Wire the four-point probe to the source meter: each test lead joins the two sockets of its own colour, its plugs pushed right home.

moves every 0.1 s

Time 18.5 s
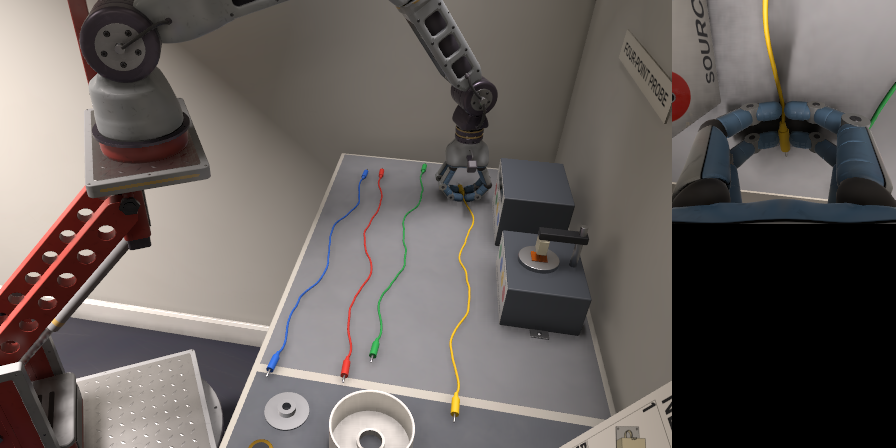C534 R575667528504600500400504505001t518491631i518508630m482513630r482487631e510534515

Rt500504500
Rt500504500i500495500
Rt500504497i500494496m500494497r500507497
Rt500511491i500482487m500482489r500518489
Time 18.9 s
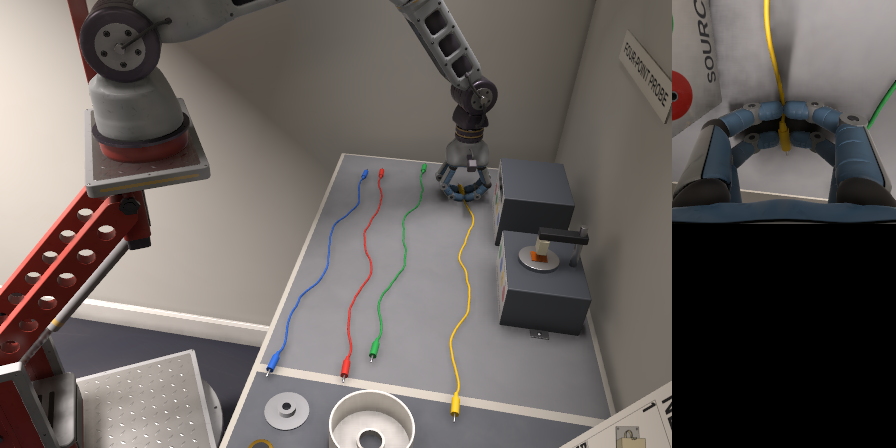C534 R575667528504600499400504505000t518492632i518508632m482514631r482487631e510534515

Rt500518485i500473478m500474481r500526481
Rt500519484i500471476m500473480r500527479
hold
hold
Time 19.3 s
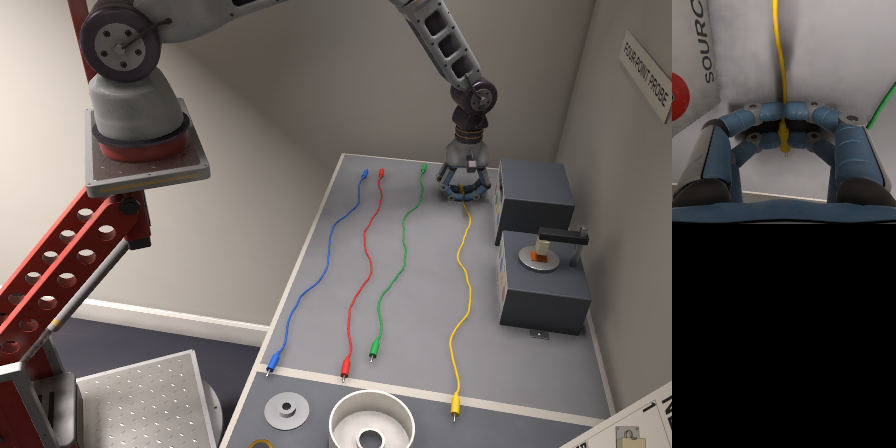C534 R575667528504600499400504505000t518494630i518507630m482510629r482489629e510534515

R499491500
R498479499500502500500
R498469498500507500500
R497468496500512501500
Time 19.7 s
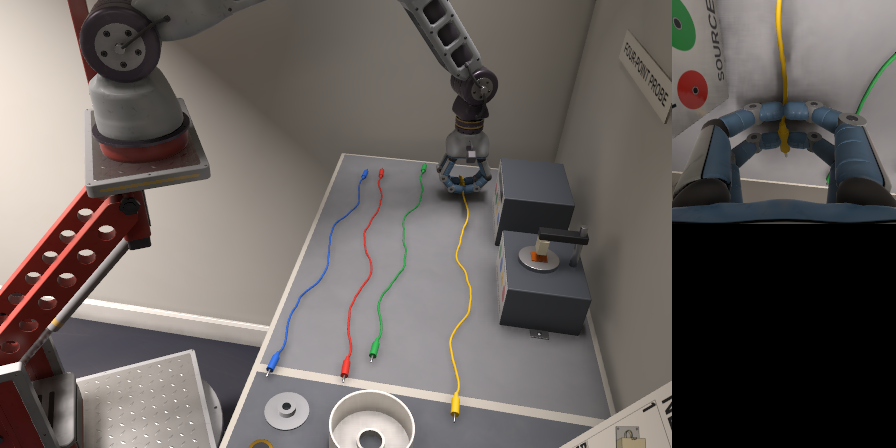C534 R574660527504600499401504509000t518494630i518507630m482510629r482489629e508528514

R496470495501516502500
R495474495501519502500
R496477495500519501500
R496477495500519501500
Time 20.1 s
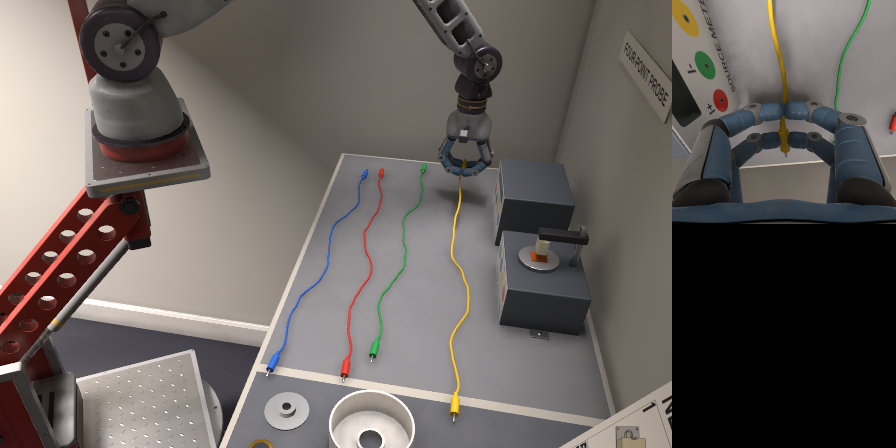C534 R572649526502600500405502531000t518494630i518507630m482510629r482489629e505519512

R495479494500519502500
R495481493500520501500
R495486492500520501500
R495489491501519501500
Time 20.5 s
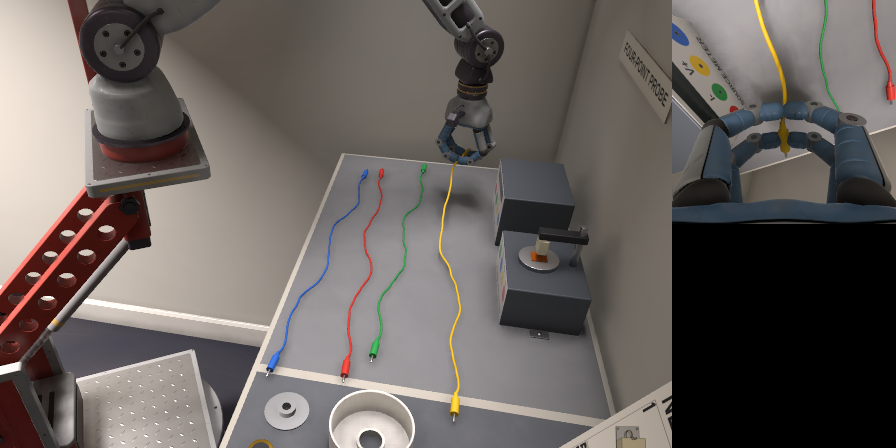C534 R570640522501600499420501560000t518494630i518506630m482510629r482489629e502513510

R496493490501519501500
R495496489500519500500
R495500488500519500500
R495503487500520500500
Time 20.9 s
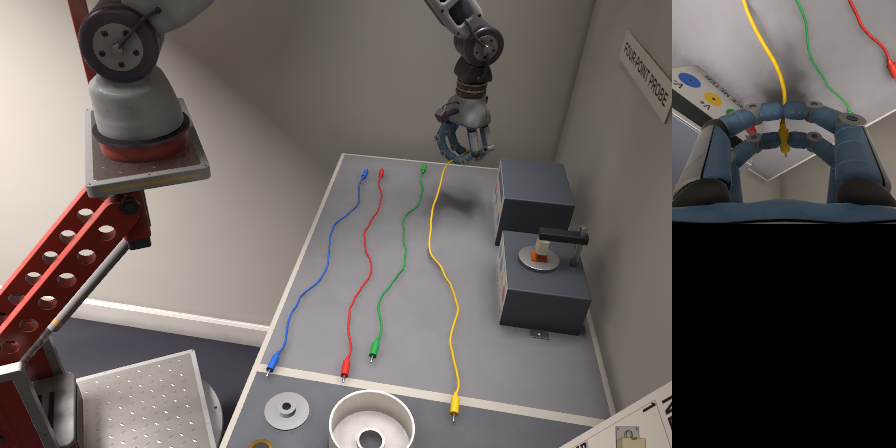C534 R568638518500600500440500580000t518494630i518507630m482510629r482489629e500510507

R495504487500520500500
R494503488500519500500
R494503487500519500500
R494503487500519500500
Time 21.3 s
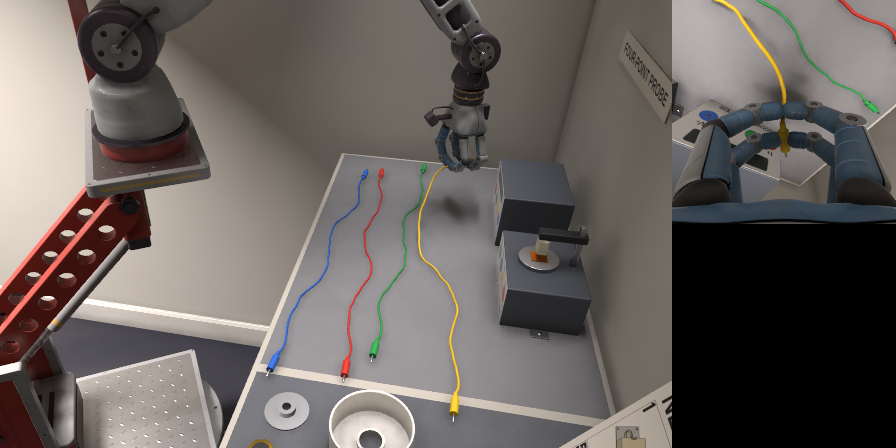C534 R566640512500600500466500594000t518494630i518507630m482510629r482489629e500509504

R495503487500519500500
R495503487500520500500
R495504487499520501500
R495504487499519501500
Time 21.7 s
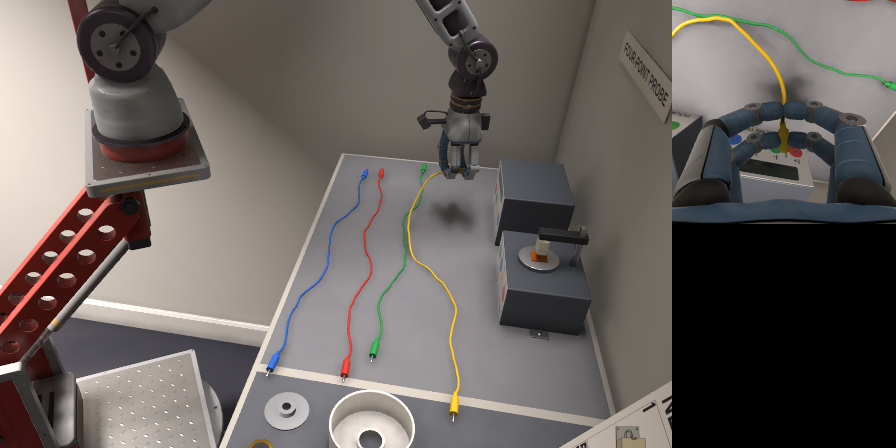C534 R563641507500600500494500600000t518494630i518507630m482510629r482489629e500509501

R495505487500519500500
R496507487500519500500
R503517489500515500500
R509526490500511500500
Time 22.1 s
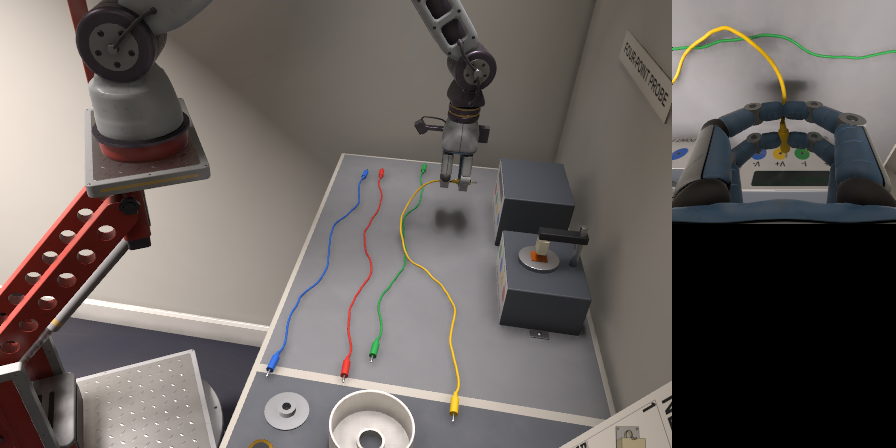C534 R563645502500600500520500598000t519494630i518507630m482510629r482489629e501511498

R512527493500506500500
R511522496
R509516499
R506510499
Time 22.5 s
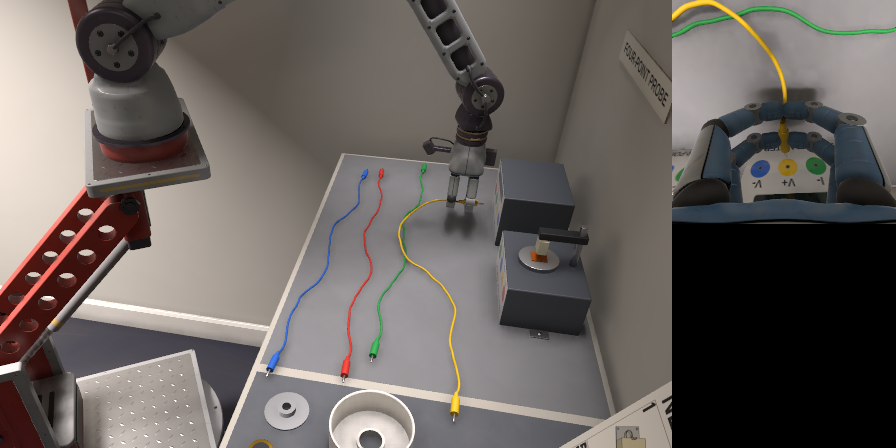C534 R567655499499600500525500597000t519494630i518507630m482510629r482489629e507520497

R504505499
R502503499t500519485
R501501500
hold
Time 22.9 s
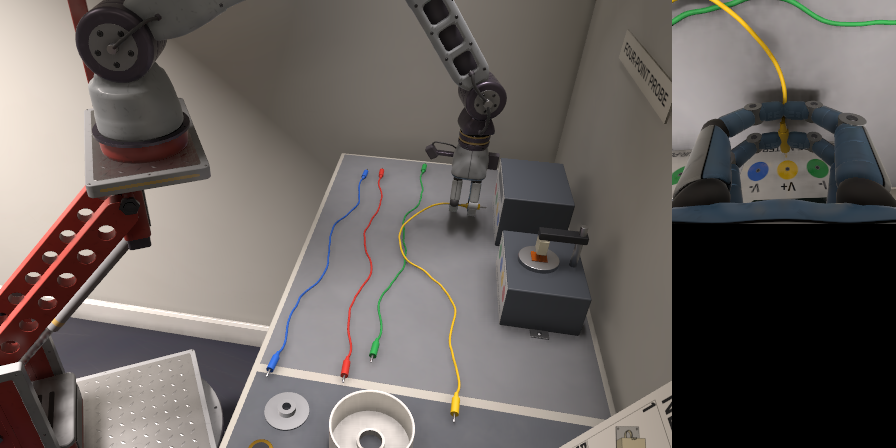C534 R568657499500600500525500597000t519494630i518507630m482510629r482490629e507522497

Rr500527480
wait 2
R505500499
R510499498
R511499497
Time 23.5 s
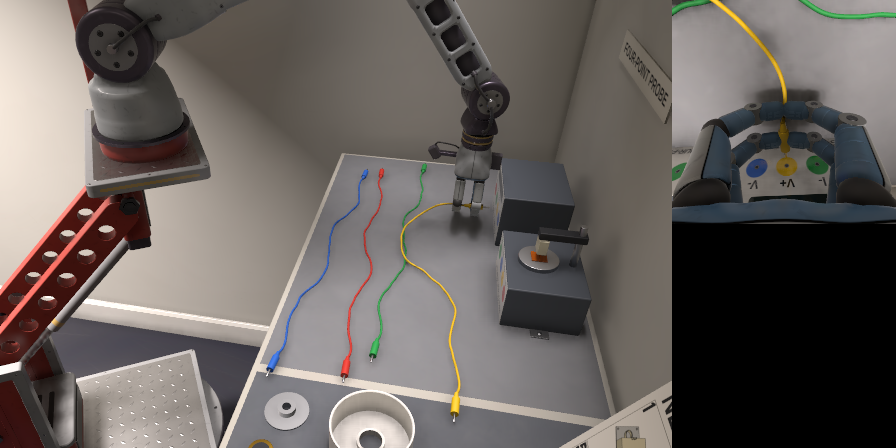C534 R570656499500600500525500597000t519494630i518507630m482510629r482490629e508523497

R509500498
R508501498
R508500498
R508499498
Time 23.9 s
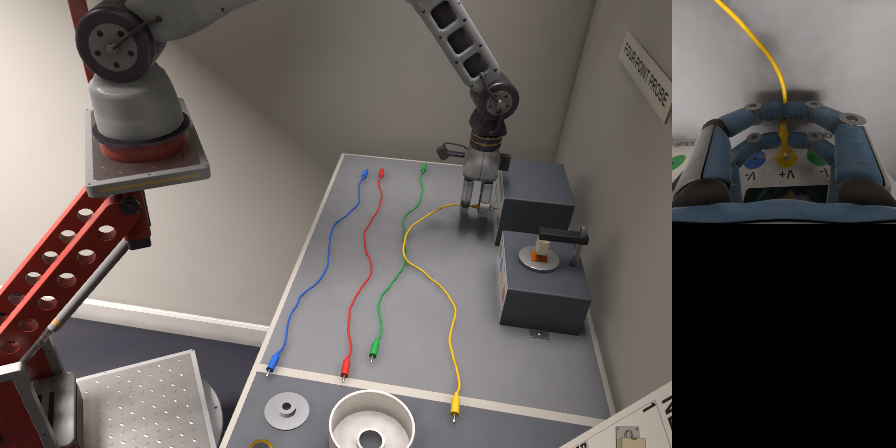C534 R574656498500600500525500597000t519494630i518507630m482510629r482490629e509525496

R508499499
R509499498
R509500498
R510499498
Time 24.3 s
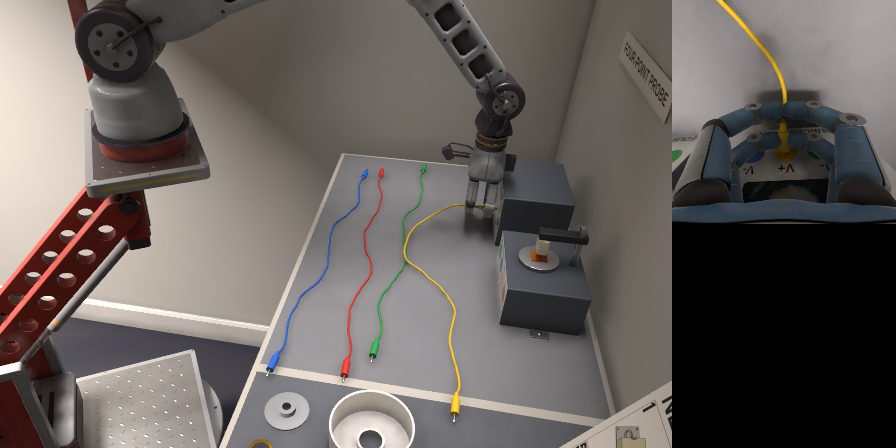C534 R576657498499600500525500597000t519494630i518507630m482510629r482490629e510527496

R510499498
R507499498
hold
R507499499
hold
R506499499
R503499499
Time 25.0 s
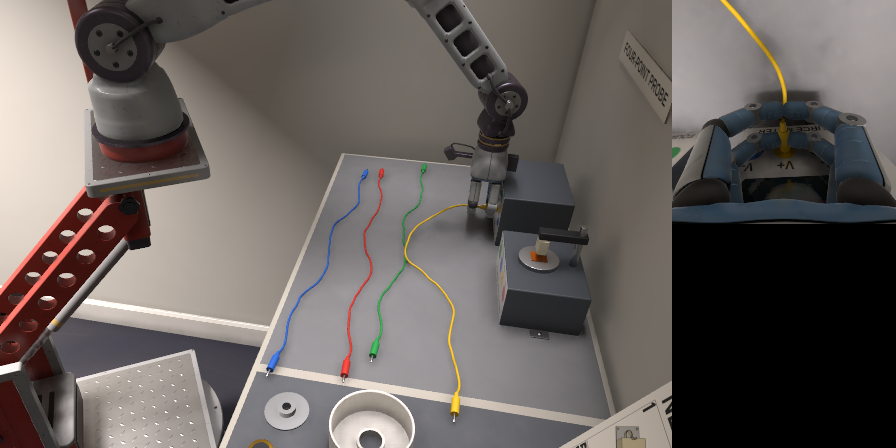C534 R577656497499600500525500597000t519494630i518507630m482510629r482490629e510528496

R499499500
R498499500
hold
hold
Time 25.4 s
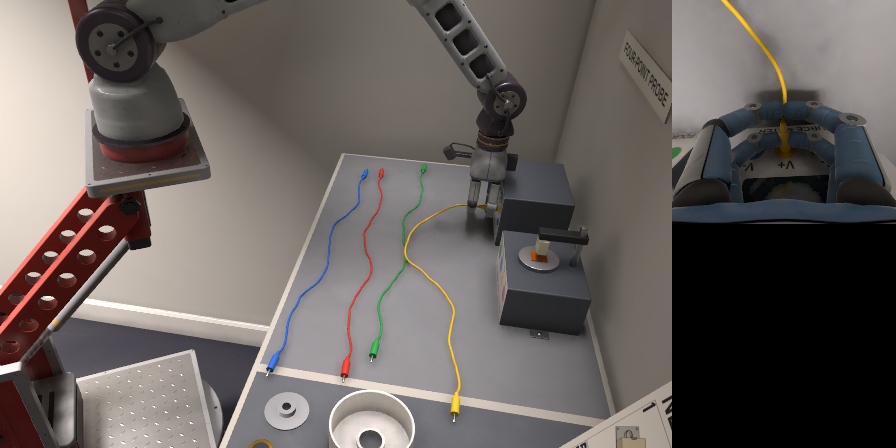C534 R577656497500600500525500597000t519494630i518507630m482510629r482490629e510527496

R502500499
R504500499
R505500499
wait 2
R503499500t500516487i500474479m500476483r500524483
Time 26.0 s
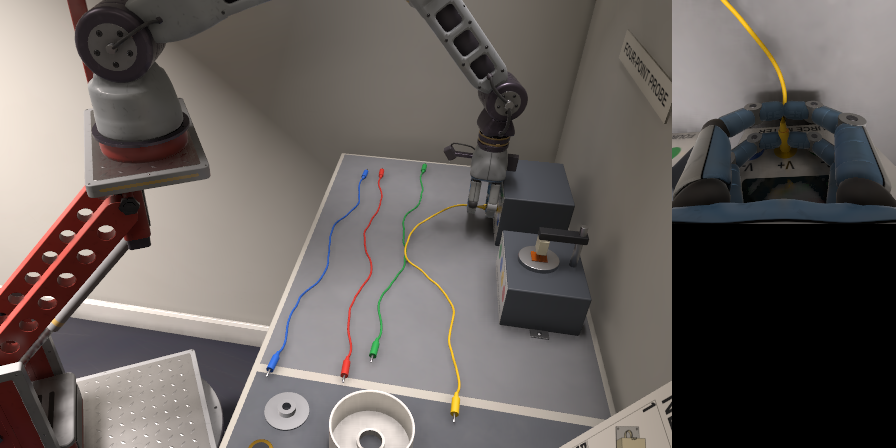C534 R577656497499600500525500597000t519494630i518507630m482510629r482490629e510528496

R501499500t500505493i500488490m500488492r500512492
Rt500491500i500507499m500504500r500496500
Rt500486501i500514500m500510501r500490501
Rt500486502i500516502m500511502r500489502
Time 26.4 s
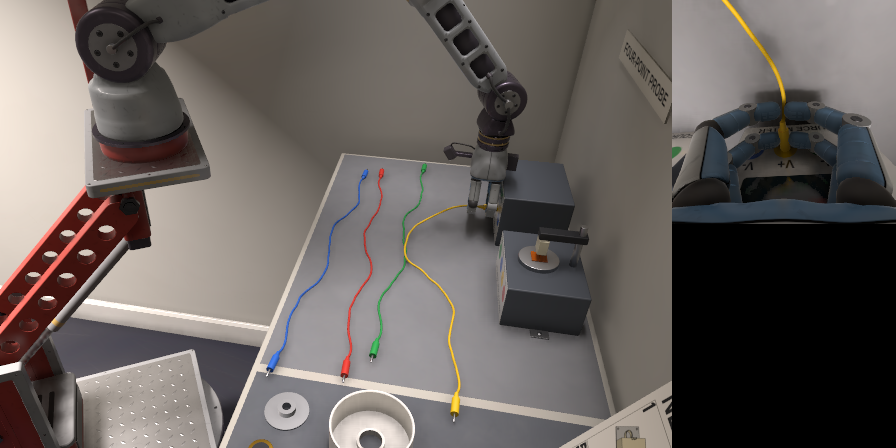C534 R577656497500600500525500597009t519486630i518511629m482514629r482486629e510527496

Rt500492501i500511502m500509502
Rt500498500i500504501m500503501r500497501
R499498500
R498488501
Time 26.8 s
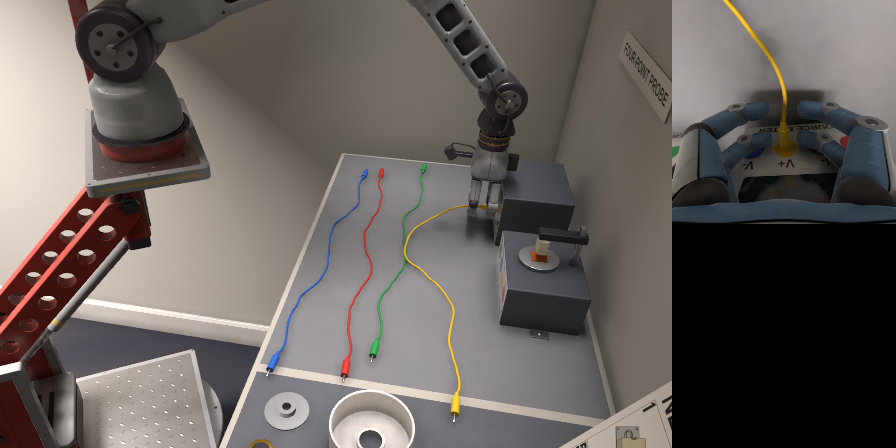C534 R577656497500600500525500597026t519479631i518521631m482521631r482479631e510527496

R495477503500499500500i500499500
R490473510500494500500
R486474518500488500500
R484481523500484500500
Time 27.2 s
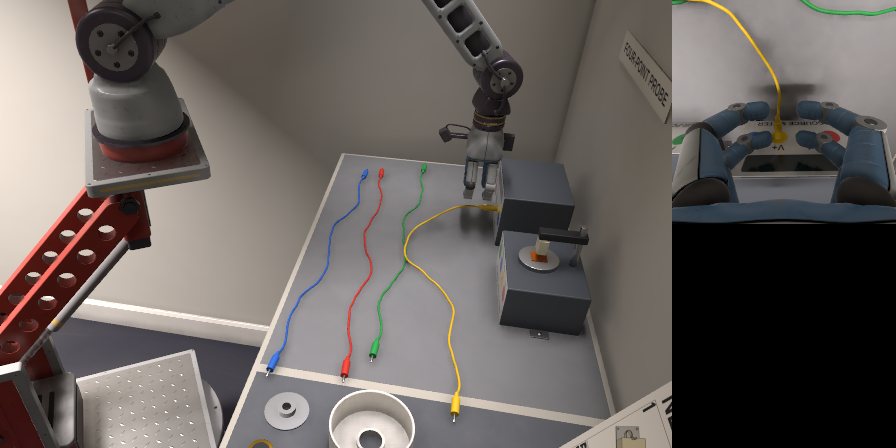C534 R573646501500600500517500599025t519479631i518520631m482521631r482479631e505517498

R486487524500482500500
R489493523500482500500
R490495522500482500500
R492497521500481501500
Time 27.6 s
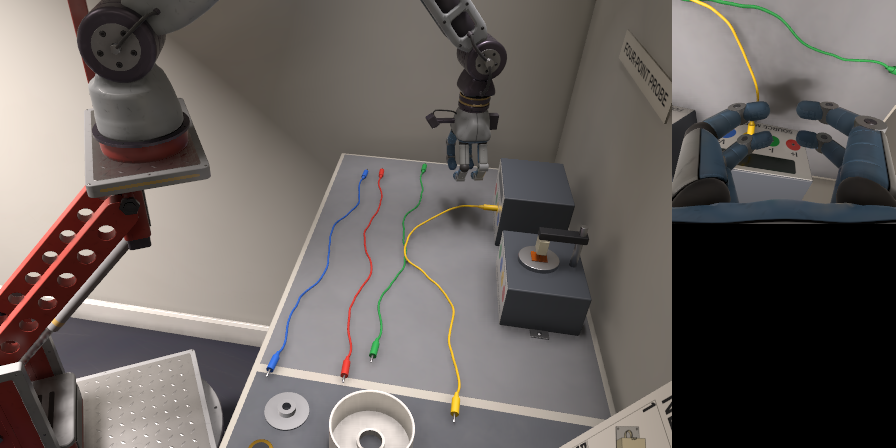C534 R569642510501600500494500600025t519479631i518520631m482521631r482479631e502512504

R495497520500481501500
R497499518500482500500
R497500517500482500500
R496500517500482500500
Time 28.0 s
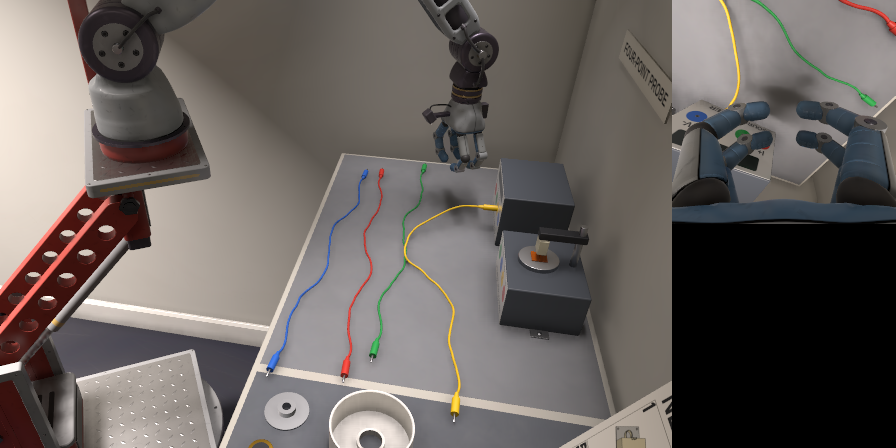C534 R566641519500600500464500593025t519479631i518520631m482521631r482479631e500511508

R497500517501482500500
R497500518501482500500
R497501517500482500500
R497500517500481500500
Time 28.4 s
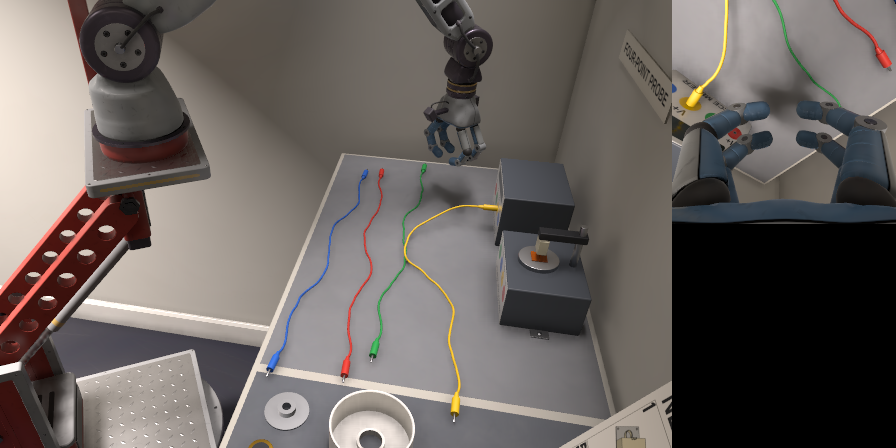C534 R565641526500600500440500580025t519479631i518520631m482521631r482479631e500511512

R497500517500481500500
R496501518500482500500
R495502521500482500500
R494503522500482500500
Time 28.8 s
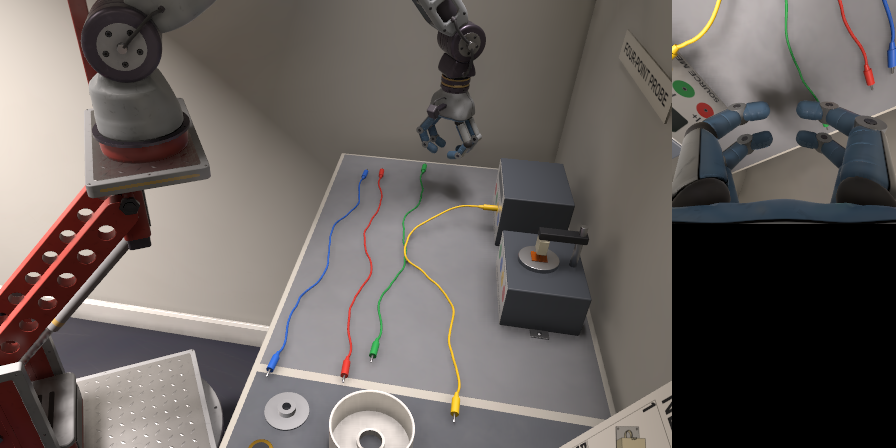C534 R563641534500600500421500561025t519479631i518520631m482521631r482479631e499511517

R493504524500482500500
R491507528500482500500
R490511530500482500500
R490517528500484500500
